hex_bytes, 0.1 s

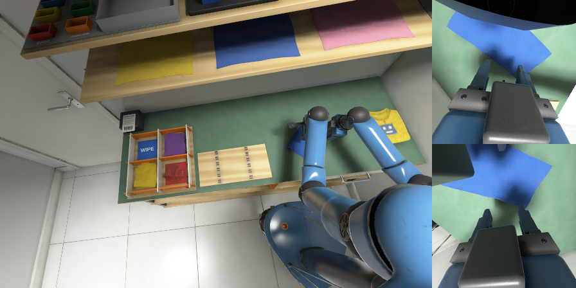R 465 963 439, -9 98 16, 18 -15 97, 58. L 348 962 441, 6 99 12, -17 13 -98, 58. Base. Camera 1044, -10 92 38, 99 11 0

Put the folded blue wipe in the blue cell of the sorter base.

82B7D58138197EB8D25A57F57C281C7BC8328C35B3800800800
